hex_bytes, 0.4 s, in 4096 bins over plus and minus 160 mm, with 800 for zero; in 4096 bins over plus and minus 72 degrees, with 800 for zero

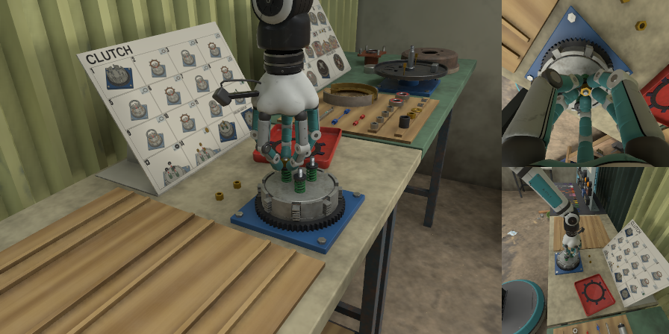R 41 299 610, 0 100 0, 70 0 71, 20, tips 0 -19 146, 17 -6 146, 11 14 146, -10 14 146, -17 -6 146. Camera 398, -3 45 89, 100 6 0

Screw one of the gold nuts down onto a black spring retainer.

8087FE7FE7FB7F82EBDE180080080080080080080480D7FD800800800800800800
